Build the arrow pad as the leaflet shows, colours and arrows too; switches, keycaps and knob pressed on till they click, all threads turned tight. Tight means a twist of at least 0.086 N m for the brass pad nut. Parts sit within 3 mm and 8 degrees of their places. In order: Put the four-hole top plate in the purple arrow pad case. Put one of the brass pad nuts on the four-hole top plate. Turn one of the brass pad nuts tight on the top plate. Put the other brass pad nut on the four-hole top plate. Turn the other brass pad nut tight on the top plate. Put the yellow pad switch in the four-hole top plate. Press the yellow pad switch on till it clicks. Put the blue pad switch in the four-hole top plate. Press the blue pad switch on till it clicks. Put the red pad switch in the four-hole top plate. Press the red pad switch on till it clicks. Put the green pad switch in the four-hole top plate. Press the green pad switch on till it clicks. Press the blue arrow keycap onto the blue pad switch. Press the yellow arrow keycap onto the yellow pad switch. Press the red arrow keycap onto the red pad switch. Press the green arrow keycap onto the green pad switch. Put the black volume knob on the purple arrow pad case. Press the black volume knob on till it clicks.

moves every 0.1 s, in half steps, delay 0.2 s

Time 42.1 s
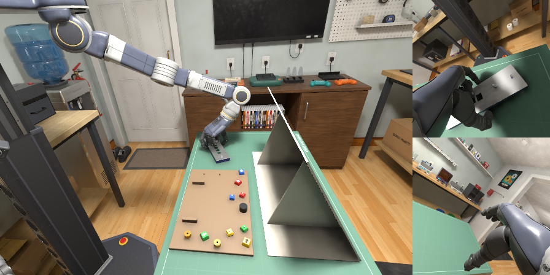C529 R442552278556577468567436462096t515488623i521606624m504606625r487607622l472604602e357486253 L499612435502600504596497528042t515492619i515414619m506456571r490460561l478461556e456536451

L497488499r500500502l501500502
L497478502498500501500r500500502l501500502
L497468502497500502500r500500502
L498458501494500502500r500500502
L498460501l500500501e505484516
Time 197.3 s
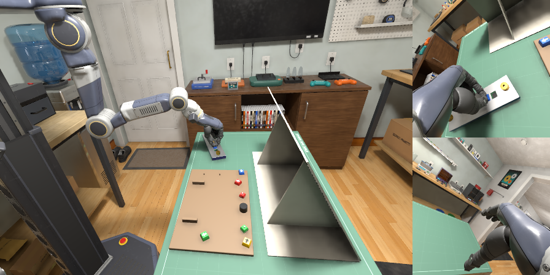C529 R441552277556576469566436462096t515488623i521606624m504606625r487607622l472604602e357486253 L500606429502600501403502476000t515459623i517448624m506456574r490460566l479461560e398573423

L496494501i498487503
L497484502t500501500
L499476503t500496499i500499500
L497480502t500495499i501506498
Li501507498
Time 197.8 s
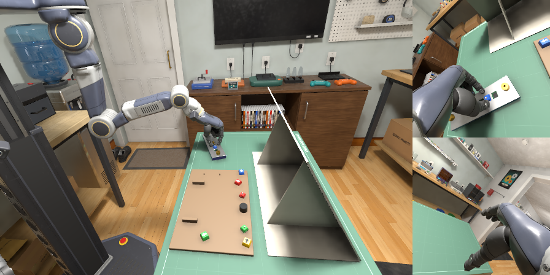C529 R442553277556577468567436462096t515488623i521606624m504606625r487607622l472604602e357486253 L500604429500600500403500475006t515467625i515436627m506456574r490460566l479461560e398573423

L498496501
Li500502500
hold
L498502501
L498506501i500501500
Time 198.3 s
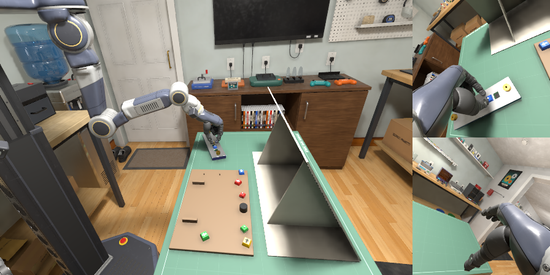C529 R442552277556577468567436462096t515488623i521606624m504606625r487607622l472604602e357486253 L499602429500600500403500475000t515463624i516443626m506456574r490460566l479461560e399573423

L500512500
L501518502
L498520501
L498516501
L498514501
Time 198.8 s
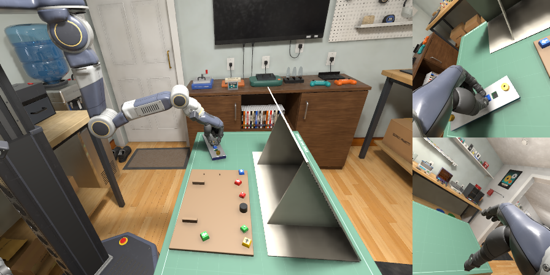C529 R442552277556577468567436462096t515488623i521606624m504606625r487607622l472604602e357486253 L500605429500600500403500476000t515463624i516444626m506456574r490460566l479461560e399573423

L497518502t500499500
L497522502
L497526502t501498500
L497528502i500501499
L497532502t501496500
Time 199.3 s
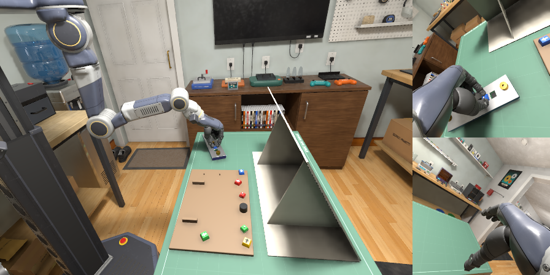C529 R441552277556577468567436462096t515488623i521606624m504606625r487607622l472604602e357486253 L500607429501600500403501476000t514465625i516443626m506456574r490460566l479461560e398573423

L497534502i500502499
Lt501497499
Lt502493498i501506498m500500499r500500499l500500499
Lt502492497i502508497m500500497r500500497l500500497
Li501508498
L498530501m500500497r500500497l501500497
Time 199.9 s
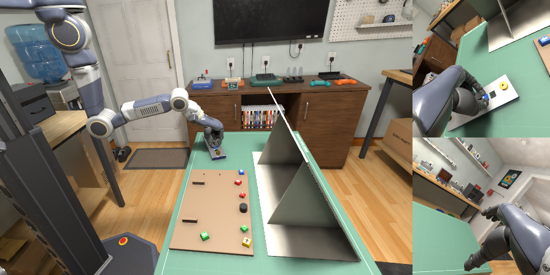C529 R441552277556577469566436462096t515488623i521606624m504606625r487607622l472604602e357486253 L500607429501600500403501476000t514464624i516443625m506456574r490460566l479461559e398573423

L498524501m500500497r500499498l501499498
L497516502m500500497r500499498
L496506501r500499498l500499499
L496494501m500500498
L496484501t501492498l500500499
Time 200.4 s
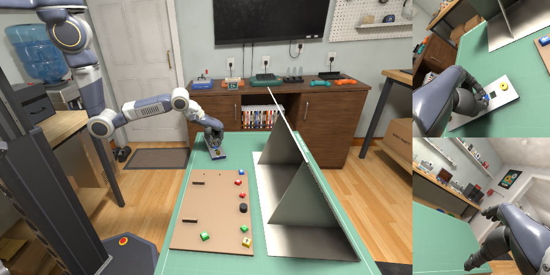C529 R442553277556577468567436462096t515488623i521606624m504606625r487607622l472604602e357486253 L500607429500600500403500476000t514465624i516444625m506456569r490459562l479460555e398573423

L497478502i501507497r500499499
L497478502i500502499m500500499
L498484501t500504502i499495502m500500502r500500502l500500502
hold
hold
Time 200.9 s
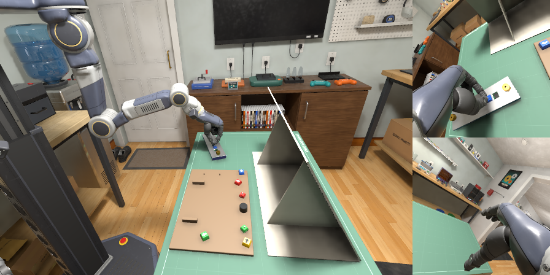C529 R442552277556577468567436462096t515488623i521606624m504606625r487607622l472604602e357486253 L499603429500600500403500475000t515459623i517448624m506456567r490458560l479460554e399573423

L498498501m500500502r500500502l500500502
Lm500500502
Lm500500502r500500502l500500502
Lm500500502r500500502
Lm500500503
Lr500501501l501501501
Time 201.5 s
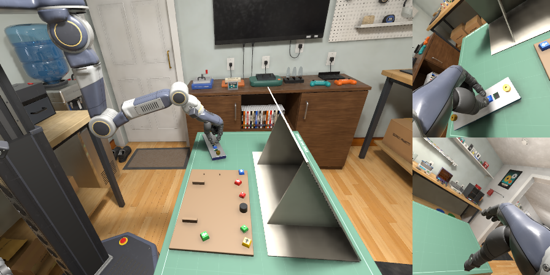C529 R442552277556577468567436462096t515488623i521606624m504606625r487607622l472604602e357486253 L500602429500600500403500475000t515462625i516444626m506456572r490459565l478460558e399573423

Lr500501501
hold
L499500503
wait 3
L498504501t500497500i501504500
L498510501t501489496i502511496m500500499r500500499l500500499
L497516502t502477490i504524489m500500497r500500497l500500497
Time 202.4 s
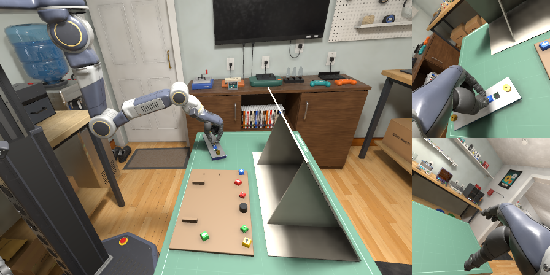C529 R442552277556577468567436462096t515488623i521606624m504606625r487607622l472604602e357486253 L500602429500600500403500475000t515462625i516444626m506456574r490460566l479461559e399573423

L497518502t504466482i507533480
L498518501t503473488i505527486m500500497r500500497l501499497
L498516501t503483493i503518492m500500497r500500497l501499498
L496520501t506472486i506527485m500500497l501499498
L496526501m500500497r500500497l500500498
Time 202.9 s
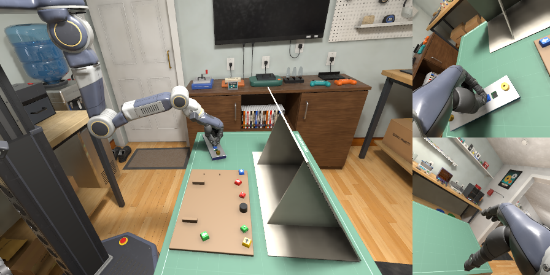C529 R442552277556577468567436462096t515488623i521606624m504606625r487607622l472604602e357486253 L500606429501600500403501475000t513457623i517450625m506456570r491460562l479460556e398573423

L493530500t507481491i504520489m500500497l500500498
L489530498t509490496i503513493m500500497r499499498
Lt508497500i501505498m500500498
Lt508502502i500499501m500501500r499499500l500500501
Lt508503502i500498501m500501502r500499502l500500502
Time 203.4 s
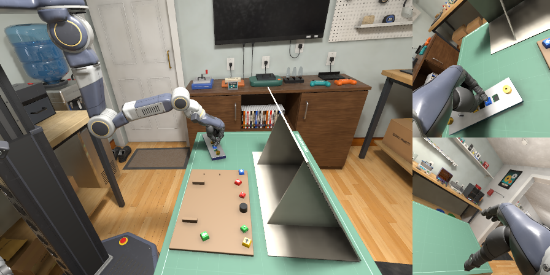C529 R442553277556577468567436462096t515488623i521606624m504606625r487607622l472604602e357486253 L501606430503600501403503475000t508449620i518457622m506455566r490460559l479460553e398573423

Lm500501503r500500503l500501502
Lm500500502l500500502
L488522496t507506502i499495501m500500502r500500502l500500502
L488514496t506514503i498486503m500500504r500500502l501501502
L488498496t505520503i498480503m500500505r500500504l501501503
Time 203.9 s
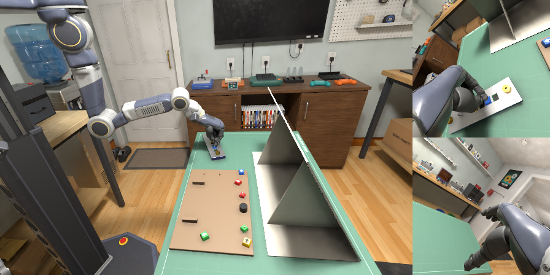C529 R442553277556577468567436462096t515488623i521606624m504606625r487607622l472604602e357486253 L501606430502600501403502475000t508451621i518455623m506456569r490459562l478460556e398573423

L491480494498502504500i498479503m500500504r500501503
L500468478498508501500t506514503i498486502r500500502l500500502
L510466460500516500500t503505501i499496501r500500501
L517476431500526500500i499500500
L525488407500536500500t501500500
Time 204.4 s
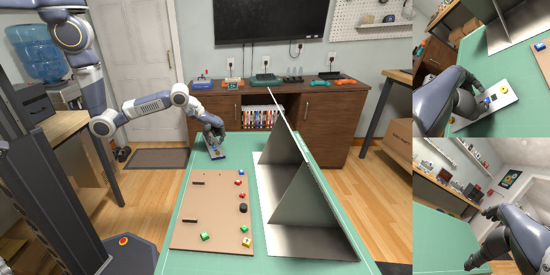C529 R442552277556577468567436462096t515488623i521606624m504606625r487607622l472604602e357486253 L500602426500600500402500479011t513471624i516433626m506457574r490460566l479461559e399573423

L528496390500542500500
L529498385500544500500
L529500385499544498500
L529500385499544498500
L529498385498544501500
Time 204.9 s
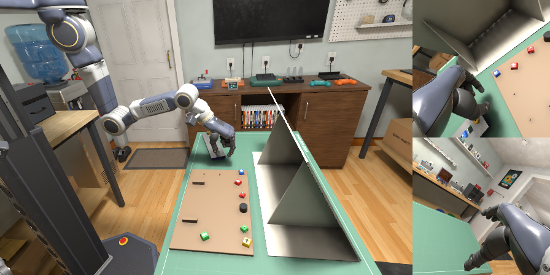C529 R442552277556577468567436462096t515488623i521606624m504606625r487607622l472604602e357486253 L508600398500600501401499516012t515472624i515434626m506457574r490460566l479461560e410572426

L529498388497542499500
L527500399499538498500
L522504414499532498500t500499500e563472490
L515504442497522499500e543478493
L507506471497512499500
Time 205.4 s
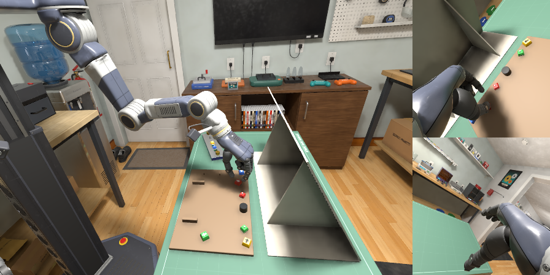C529 R442553277556577468567436462096t515488623i521606624m504606625r487607622l472604602e357486253 L516600368500600501414499552012t515472624i515434626m506457574r490460566l479461560e429566424

L503504491
hold
hold
hold
L497508502
L497518502500502500500
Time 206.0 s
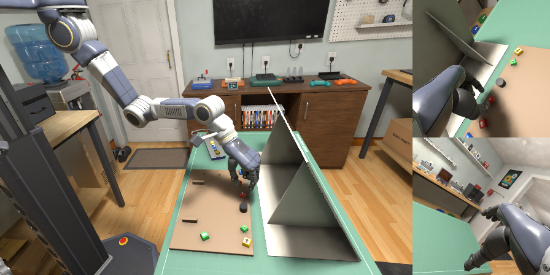C529 R442552277556577468567436462096t515488623i521606624m504606625r487607622l472604602e357486253 L518601362500600500419500558011t515471624i515434626m506457574r490460566l479461560e435563422

L497528502
L498532501
L498526501
L498516501
hold
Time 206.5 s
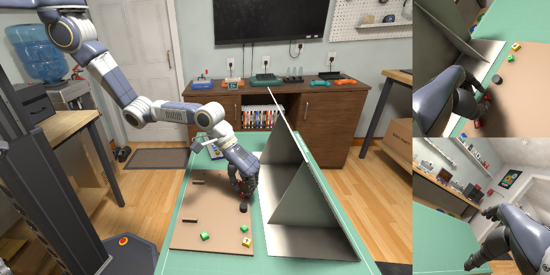C529 R442552277556577468567436462096t515488623i521606624m504606625r487607622l472604602e357486253 L518607362500600500419500559011t515471624i515434626m506457574r490460566l479461560e434564422

hold
L498500504
hold
Lt500497500i500504500
Lt500496500i500505500
Li500506500
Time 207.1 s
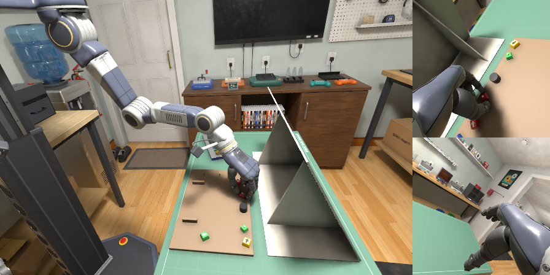C529 R442552277556577468567436462096t515488623i521606624m504606625r487607622l472604602e357486253 L518609362500600500419500559011t515471624i515434626m506457574r490460566l479461560e433564422

Lt500497500i501507500
Lt500497500i501506500
Lt500497500
Lt500501500i501505499
Lt500496499i501510497m500500499r500500499l500500499
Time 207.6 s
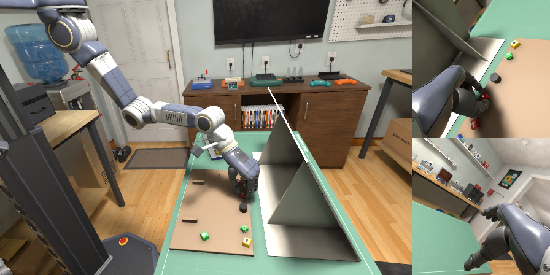C529 R442553277556577468567436462096t515488623i521606624m504606625r487607622l472604602e357486253 L518609362500600500419500559004t515466624i515439627m506457574r490460566l479461560e433564422

Lt501493498i502512496m500500497r500500497l501500497
Li501509497
L498500501t501491498m500500497r500500497l501499497
L498496501t501492498m500500497r500500497l500500498
L498490501m500500497l500500498
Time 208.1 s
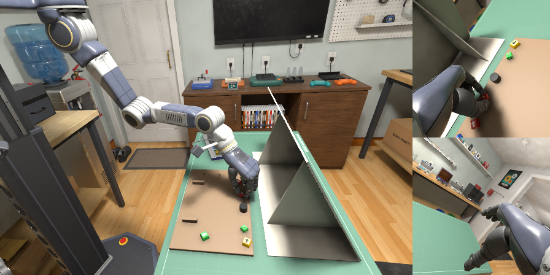C529 R442553277556577468567436462096t515488623i521606624m504606625r487607622l472604602e357486253 L518609362500600500419500559003t515467624i516442626m506456572r490460564l479461557e433564422

L498476504m500500497r500500497l500500498
L497462509499496498500
L491464530499488498500m500500497r500499498l500499498
L486470555500480500500
L478482584500468500500
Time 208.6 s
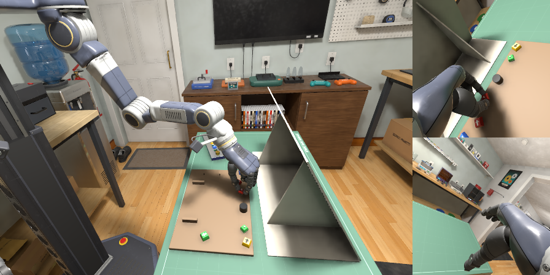C529 R442553277556577468567436462096t515488623i521606624m504606625r487607622l472604602e357486253 L517605363500600500419500558002t515467624i516442626m507456567r490460559l479460554e433564423

L471492605500460500500m500499499r500499499l500499499
L466498616498456501500
L467500617500456500500
L467500617501456502500
L467500617501454502500
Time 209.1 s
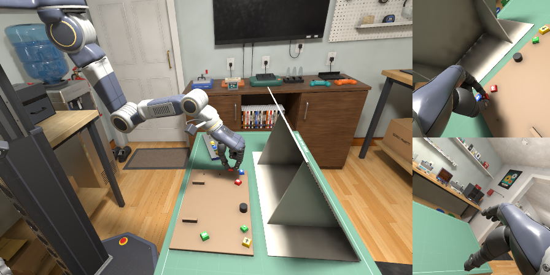C529 R442552277556577468567436462096t515488623i521606624m504606625r487607622l472604602e357486253 L511600386500600499405501531003t515467624i516442626m507455565r490458558l478459552e418570426

L469502616501456502500
L471506608501460502500
L477512585502468499500
L484518559502478499500
L491518530501488502500
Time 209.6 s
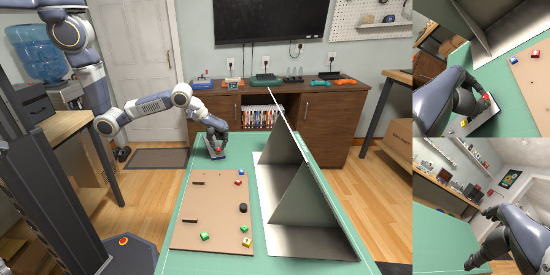C529 R442552277556577468567436462096t515488623i521606624m504606625r487607622l472604602e357486253 L502601417500600499400500491003t515467624i516442626m507455565r490458558l478459552e402572424

L497516509
hold
L498502501
hold
hold
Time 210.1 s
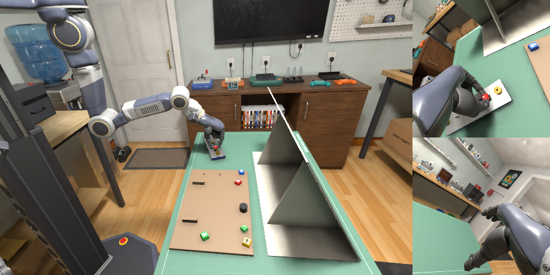C529 R442553277556577468567436462096t515488623i521606624m504606625r487607622l472604602e357486253 L500605424500600500402500480003t515467624i516442626m507455565r490458558l478459552e399573423

L498502501500496500500
L498506501502494499500
L500508500
L498508501500498500500
L498506501
L498504501
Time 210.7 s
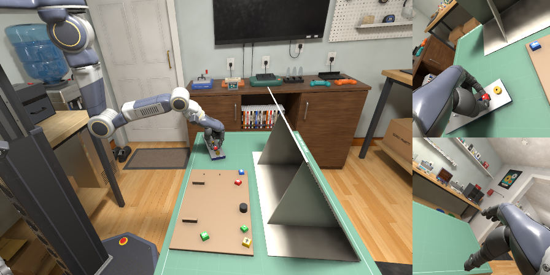C529 R442553277556577468567436462096t515488623i521606624m504606625r487607622l472604602e357486253 L500606424500600501403500477003t515467624i516442626m507455565r490458558l478459552e398573423

hold
hold
Lt501496499i501504499
Lt500501500i500501500
Lt500501500i500498500
Lt500502500i500497500
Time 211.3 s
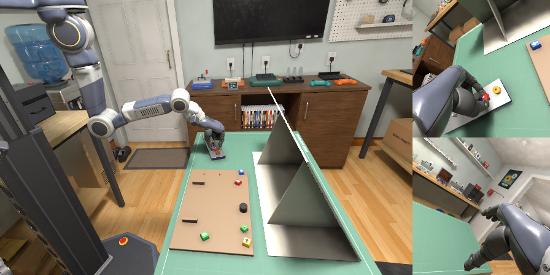C529 R442553277556577468567436462096t515488623i521606624m504606625r487607622l472604602e357486253 L500607424500600500403500477003t515467625i516442626m507455565r490458558l478459552e398573423

Lt500503500i499495500
Lt500504500i499495500
Lt500504500i499495500
Li499495500
Lt500503500
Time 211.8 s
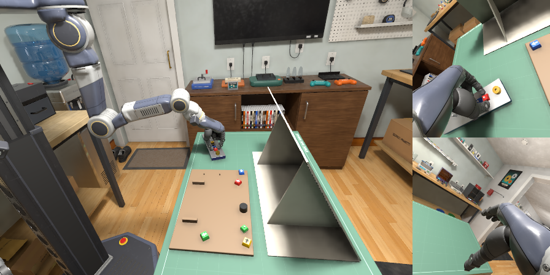C529 R442553277556577468567436462096t515488623i521606624m504606625r487607622l472604602e357486253 L500607424500600500403500477008t515470625i515439625m507455565r490458558l478459552e398573423

hold
L498498501
L498490501t501500500m499501509r500502508l501502508
L499484503t501492499i501506499l501502507
L499482503499500498500t501486497i502513497m500501504r500500503l500501503
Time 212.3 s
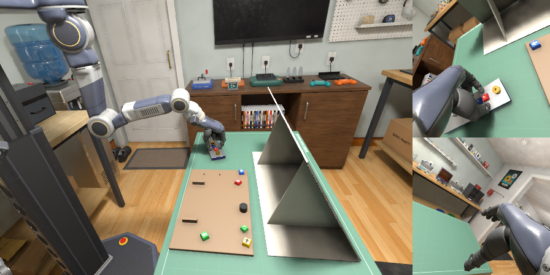C529 R442553277556577468567436462096t515488623i521606624m504606625r487607622l472604602e357486253 L500607424500600500403500477014t515474624i515435625m507455565r490458558l478459552e398573423

L498486501t500498500i500501500m500500503r500500502l500500502
L498492501
hold
hold
hold
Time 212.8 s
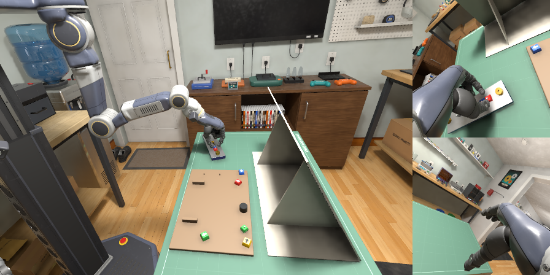C529 R442552277556577468567436462096t515488623i521606624m504606625r487607622l472604602e357486253 L500604424500600500403500477006t515469624i515438625m506457574r491460566l479461560e399573423

Lt500496500i501504500
L498502501
L498504501i500504500
L498504501t500496500i500504500
L498504501t499500500i499500500
L497506499t500494498i501506498m500500499r499499499l500500499
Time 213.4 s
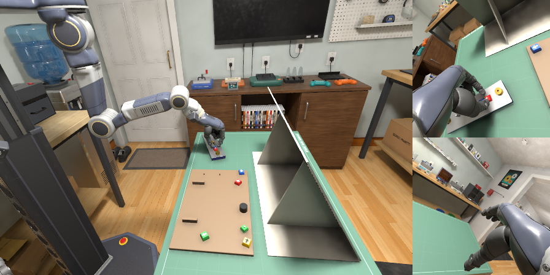C529 R442553277556577468567436462096t515488623i521606624m504606625r487607622l472604602e357486253 L500604424500600500403500477002t515466624i516441625m506457575r491460566l479461560e399573423

L497510499t500498500i500501500r499500500l500501500
L498512501t501494498i501506498l500500499
L497514502t501488496i502512495m500500497r500499498l500500498
L497518502t501486495i502513495r500500497l501500497
L497524502t501493498i501506498m500500497l501499497
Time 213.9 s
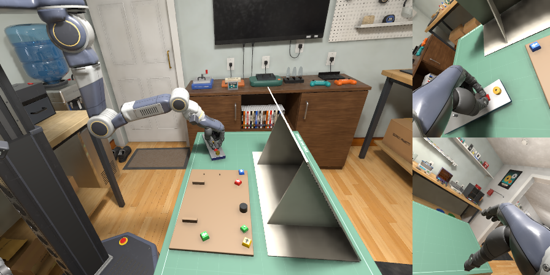C529 R442552277556577468567436462096t515488623i521606624m504606625r487607622l472604602e357486253 L500606424501600500403501477000t515461623i517447624m506456574r490460566l478461559e398573423

L497528502t500498500i500502500m500500497r500500497
L497530502r500499498
hold
L497522502
L496514501
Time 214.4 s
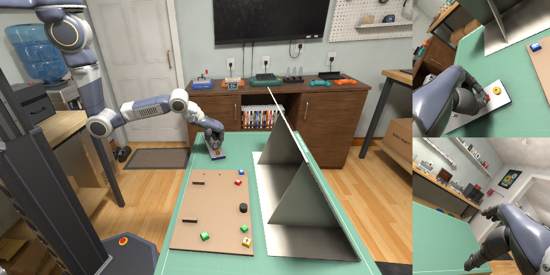C529 R441552277556577469567436462096t515488623i521606624m504606625r487607622l472604602e357486253 L500606424502600500403502477000t515459623i517448624m506456569r490459561l479460556e398572423

L496500501
L496488501
L497478502t501497499i501504498
L497476502m500500499r500499499l500500499
L497484502t500504502i499495502m500500502r500500502l500500502
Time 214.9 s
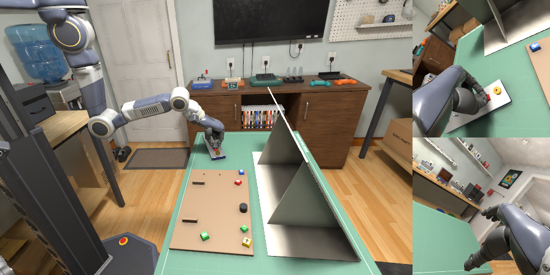C529 R442553277556577468567436462096t515488623i521606624m504606625r487607622l472604602e357486253 L500605424500600500403500477000t515459623i517449624m506456569r490459561l479460556e398573423

L498494501
Lt500503501
Lm500500502r500500502l500500502
L500498500t500503500i500497500m500500502r500500502
L499494496500502500500t500509500i499491500m500500502r500500502
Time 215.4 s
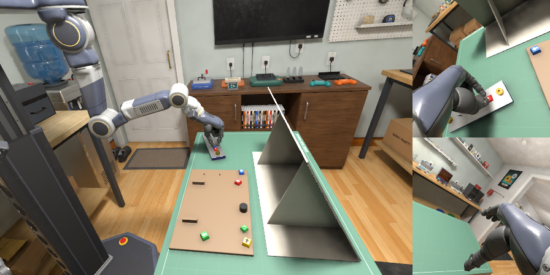C529 R442552277556577468567436462096t515488623i521606624m504606625r487607622l472604602e357486253 L500602424500600500403500477000t515462625i516444626m506456571r490459563l479460557e399573423

L501490483500508500500m500500502l500501501
L506488455500518500500m500500502
L512488427500528500500
L514494402500538500500l501500500
L516498386500544500500
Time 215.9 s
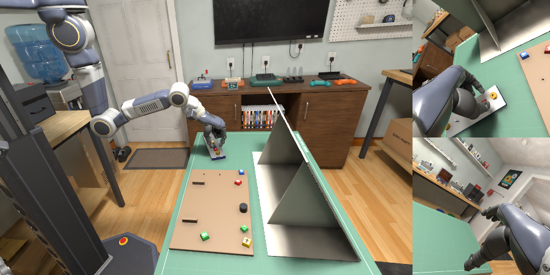C529 R442552277556577468567436462096t515488623i521606624m504606625r487607622l472604602e357486253 L501600417500600500401500486010t515471624i515436626m506456574r490459566l478461559e401573424

L517500381500546500500
L517498381497546499500e559492509
L516498379497548499500
L517500381500548500500
L516500379500546500500
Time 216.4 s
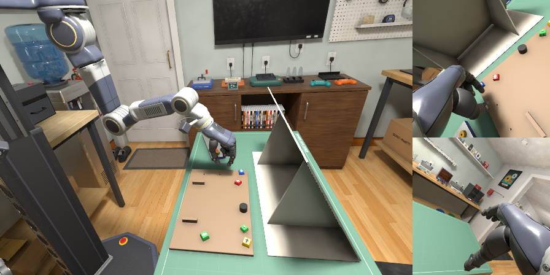C529 R442553277556577468567436462096t515488623i521606624m504606625r487607622l472604602e357486253 L506600385500600500404500528011t515471624i515435626m506456575r490459566l479461559e412571425

L517498381497546499500
L517498381497546499500
L518498383497546499500
L517500391497542499500
L514502409497536499500
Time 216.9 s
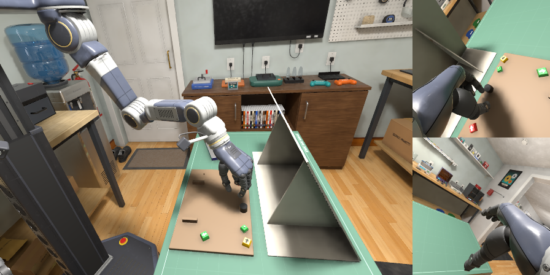C529 R442552277556577468567436462096t515488623i521606624m504606625r487607622l472604602e357486253 L511600352500600501425499566011t515471624i515435626m506456575r490459566l479461559e433564421

L508504440497524499500
L503504469497512499500
L501502490
L500500500499502498500
hold
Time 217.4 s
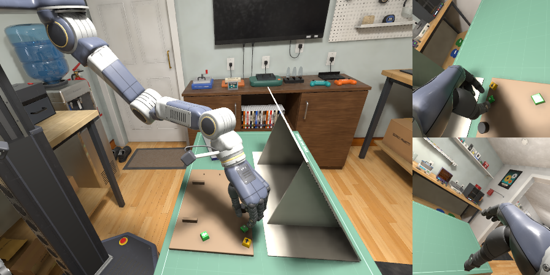C529 R442553277556577468567436462096t515488623i521606624m504606625r487607622l472604602e357486253 L514601334500600500443500582011t515471624i515435626m506456575r490459566l479461559e446555411

hold
L499508503
L499518503
L498528504
L497530502
